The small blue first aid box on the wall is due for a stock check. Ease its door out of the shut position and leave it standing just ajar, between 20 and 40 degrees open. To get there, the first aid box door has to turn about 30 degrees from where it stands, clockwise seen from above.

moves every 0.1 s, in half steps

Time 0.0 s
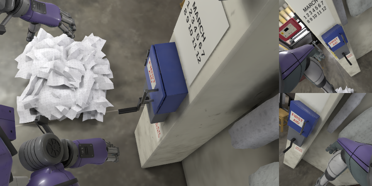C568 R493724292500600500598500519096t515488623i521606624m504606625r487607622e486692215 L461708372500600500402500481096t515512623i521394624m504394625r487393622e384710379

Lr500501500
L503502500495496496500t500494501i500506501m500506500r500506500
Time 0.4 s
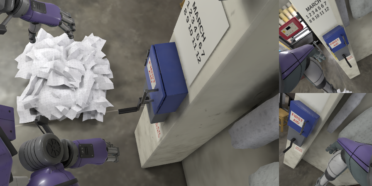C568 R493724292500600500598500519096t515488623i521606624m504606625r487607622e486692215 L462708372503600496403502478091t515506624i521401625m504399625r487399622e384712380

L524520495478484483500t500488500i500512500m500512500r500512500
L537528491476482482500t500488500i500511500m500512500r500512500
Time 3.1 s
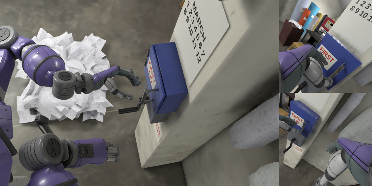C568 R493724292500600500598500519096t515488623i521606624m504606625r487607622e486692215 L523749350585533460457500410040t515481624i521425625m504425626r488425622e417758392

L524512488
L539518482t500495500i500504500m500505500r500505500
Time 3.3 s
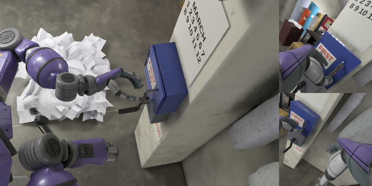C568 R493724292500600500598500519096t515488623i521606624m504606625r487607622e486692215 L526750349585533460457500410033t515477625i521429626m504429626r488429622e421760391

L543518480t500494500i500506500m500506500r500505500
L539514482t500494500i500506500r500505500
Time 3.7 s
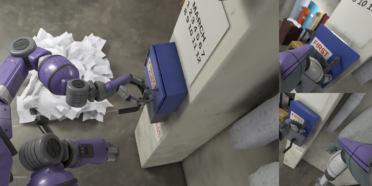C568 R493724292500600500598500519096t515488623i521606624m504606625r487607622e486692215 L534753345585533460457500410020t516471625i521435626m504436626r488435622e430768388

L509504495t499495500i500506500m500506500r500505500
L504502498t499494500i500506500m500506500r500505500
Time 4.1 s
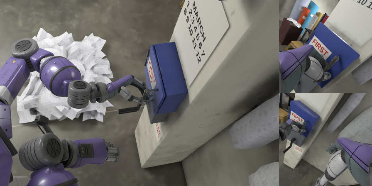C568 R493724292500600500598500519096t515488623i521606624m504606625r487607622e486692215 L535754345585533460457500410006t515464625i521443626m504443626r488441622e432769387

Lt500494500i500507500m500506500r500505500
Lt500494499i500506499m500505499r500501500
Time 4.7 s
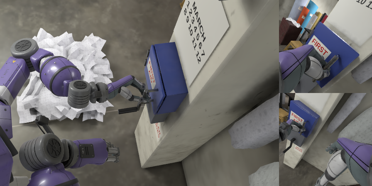C568 R494724292500600500598500519096t515488623i521606624m504606625r487607622e486692215 L535754344585533458456500410000t515457623i521450624m504448624r488442622e432769387

L482500507500508500500
L473500509500512500500t506464478r501510496
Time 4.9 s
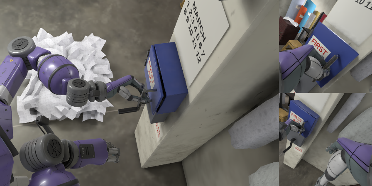C568 R494724292500600500598500519096t515488623i521606624m504606625r487607622e486692215 L534754344584533456454500411000t514457623i521450624m504449624r487442622e429767388

L467500513500516500500t507464478m501510495
L467500517499520502500i498520489m501509495
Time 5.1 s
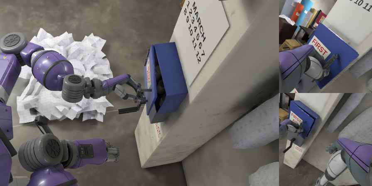C568 R493724292500600500598500519096t515488623i521606624m504606625r487607622e486692215 L529754344580532450447501415000t514456622i521450624m505451623r487443622e423764390

L465500519499524502500
L463500522499524502500t507464477i498519490r501507497
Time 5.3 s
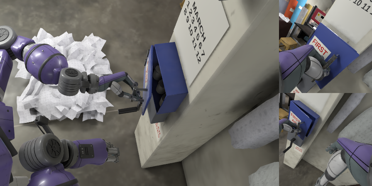C568 R493724292500600500598500519096t515488623i521606624m504606625r487607622e486692215 L526754345576533443440501420000t514456623i521450624m506451623r487444622e415758392

L463500525499524502500
L466500524499524502500
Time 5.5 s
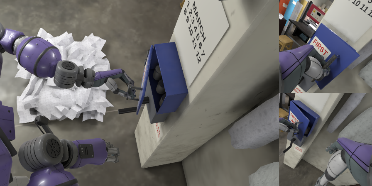C568 R493724292500600500598500519096t515488623i521606624m504606625r487607622e486692215 L522754347570533437433500426000t514456622i521450624m506451623r488443622e407750393

L473500522499520502500
L480500520499516502500
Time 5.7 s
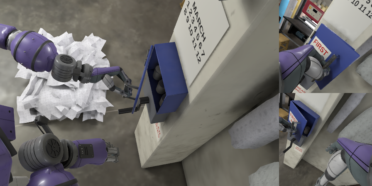C568 R493724292500600500598500519096t515488623i521606624m504606625r487607622e486692215 L519754348566533432428500431000t514456622i521450624m506451623r488443622e401742393

L487498517500510500500
hold
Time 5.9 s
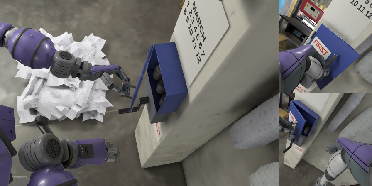C568 R493724292500600500598500519096t515488623i521606624m504606625r487607622e486692215 L517754349563532430426501433000t514456622i521450624m506451623r488443622e399738392

Lr501508496
L500500507499500502500
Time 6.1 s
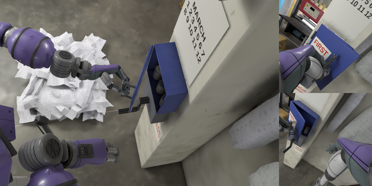C568 R493724292500600500598500519096t515488623i521606624m504606625r487607622e486692215 L517754349563532430426501433000t514456622i521450624m506451623r488444621e399738392

Li498519490
hold
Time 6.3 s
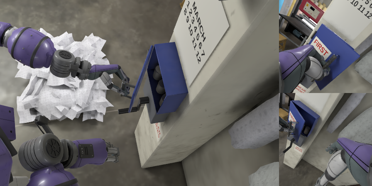C568 R493724292500600500598500519096t515488623i521606624m504606625r487607622e486692215 L517754349563532429425500433000t514456622i521450624m506451623r488444621e398737392

Lt506466480i498518491r501507497
Lt503482492i499509496m499504498r500503499
Lt500501500i501500500m500499500r500499500
Li500499500
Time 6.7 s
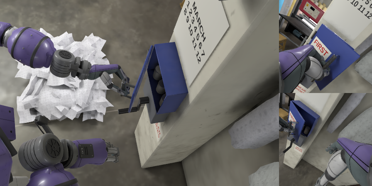C568 R493724292500600500598500519096t515488623i521606624m504606625r487607622e486692215 L517754349563532430425500433000t514457623i521449624m505451624r488443621e398737392

L501500506t500501500i500498500m501498500r500498500
Lt500501500i500498500m501498500r500497500
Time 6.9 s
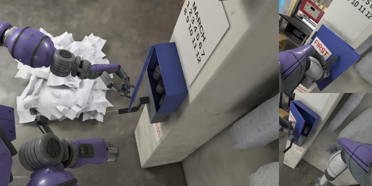C568 R493724292500600500598500519096t515488623i521606624m504606625r487607622e486692215 L517753350563532430426500433000t514459623i521448625m506450624r488442621e398737392

Lt500502499i500497500m501496500r500496500
Lt500510500i500490500m500489501r500491500
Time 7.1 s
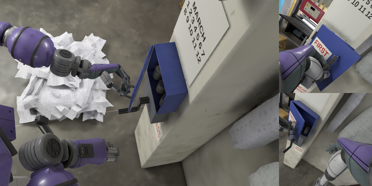C568 R493724292500600500598500519096t515488623i521606624m504606625r487607622e486692215 L517753350563532430426500433000t514460623i521447625m506448624r488440621e398737392

Lt501518500i500484500m499484501r500487500
Lt501518501i500484501m498484501
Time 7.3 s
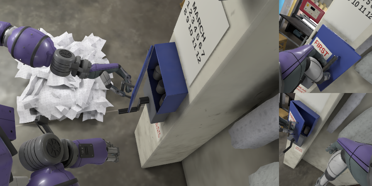C568 R493724292500600500598500519096t515488623i521606624m504606625r487607622e486692215 L517753350563532430426500433007t514465623i521442624m506442624r488436621e398737392

Lt500510501m498489501
hold
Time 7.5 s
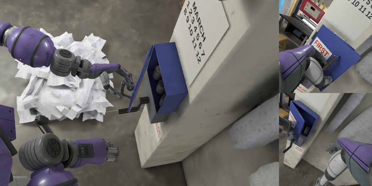C568 R493724292500600500598500519096t515488623i521606624m504606625r487607622e486692215 L517753350563532430426500433030t515477623i521431625m505432625r488428621e398737392

hold
Li500499500
hold
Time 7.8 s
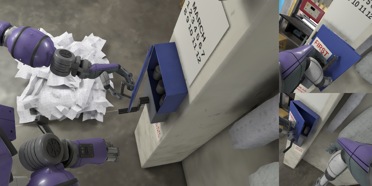C568 R493724292500600500598500519096t515488623i521606624m504606625r487607622e486692215 L517754350563532430426500433034t515478624i521429625m504429625r488427621e398737392

L494496508
L484492518
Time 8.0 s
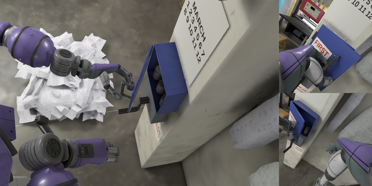C568 R493724292500600500598500519096t515488623i521606624m504606625r487607622e486692215 L517753351563532430426500433035t515478624i521428625m504428625r488427621e398736391

L469484534
L454476550
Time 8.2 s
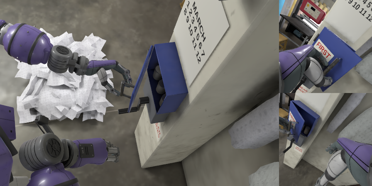C568 R493724292500600500598500519096t515488623i521606624m504606625r487607622e486692215 L514752354563532430426500433035t515478624i521428625m504428625r488427621e394730390

L444470563
L441470563
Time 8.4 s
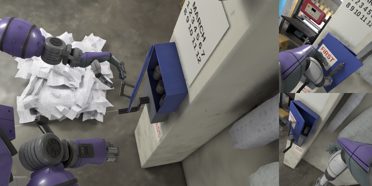C568 R493724292500600500598500519096t515488623i521606624m504606625r487607622e486692215 L508749360563532430426500433035t515478624i521428625m504428625r488427621e387721385

L449474557
L463480542
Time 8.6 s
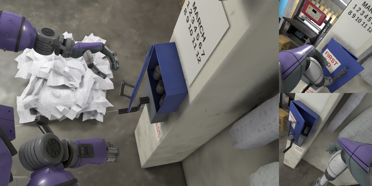C568 R493724292500600500598500519096t515488623i521606624m504606625r487607622e486692215 L503746366563532430426500433035t515478624i521428625m504428625r488427621e382713380

L480490523
L493496510
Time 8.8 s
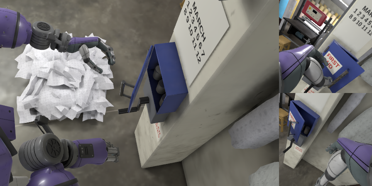C568 R493724292500600500598500519096t515488623i521606624m504606625r487607622e486692215 L500745369563532430426500433035t515478624i521428625m504428625r488427621e381709378

L499500502
hold
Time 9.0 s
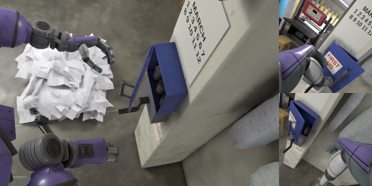C568 R493724292500600500598500519096t515488623i521606624m504606625r487607622e486692215 L500745369563532430426500433035t515478624i521428625m504428625r488427621e381709377

hold
hold
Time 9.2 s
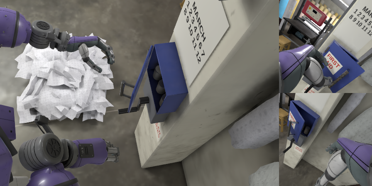C568 R493724292500600500598500519096t515488623i521606624m504606625r487607622e486692215 L500745369563532430426500433035t515478624i521428625m504428625r488427621e381709377

hold
hold
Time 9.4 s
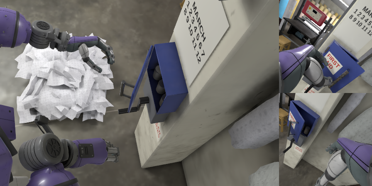C568 R493724292500600500598500519096t515488623i521606624m504606625r487607622e486692215 L500745369563532430426500433035t515478624i521428625m504428625r488427621e381709377

hold
hold
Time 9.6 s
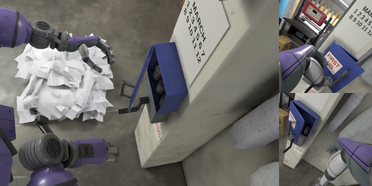C568 R493724292500600500598500519096t515488623i521606624m504606625r487607622e486692215 L500745369563532430426500433035t515478624i521428625m504428625r488427621e381709377

done
